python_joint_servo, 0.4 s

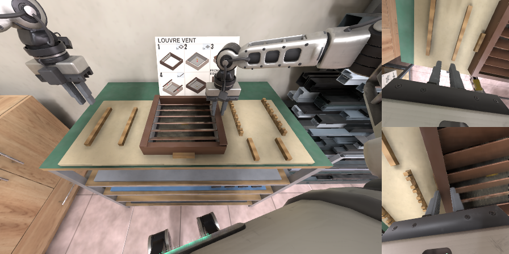R joints 104 50 -113 101 -83 77 65, 454 -243 93, 0 -1 -100, 29 96 -1, 25. L joints 113 33 -112 78 -69 86 24, 522 194 200, 0 0 -100, -29 -96 0, 20. Torso joints 391. Base. Head -17 49. Camera 115 -23 442, 63 -19 -75, -29 -96 0
right.servo_j([1.814, 0.867, -1.973, 1.754, -1.457, 1.337, 1.132])
right.gripper.move(0.025)
left.servo_j([1.977, 0.573, -1.950, 1.361, -1.206, 1.501, 0.417])
left.gripper.move(0.020)
torso.move(0.391)
base.move(0.000, 0.000, 0.000)
head.move(-0.299, 0.849)

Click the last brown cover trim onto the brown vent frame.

right.servo_j([1.797, 0.868, -1.976, 1.752, -1.466, 1.317, 1.130])
right.gripper.move(0.000)
